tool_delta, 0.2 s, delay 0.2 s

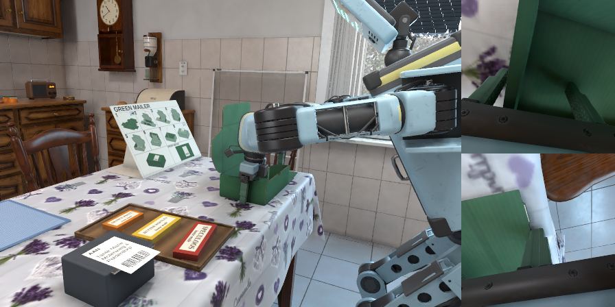R 228 379 1337, 0 100 0, 45 1 89, 0. L 74 379 990, -7 100 7, 43 -3 90, 90. Base. Camera 394, 1 24 97, 100 -3 0

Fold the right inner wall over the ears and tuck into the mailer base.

R500490473532500499500 L499498506502500500501 B500500500
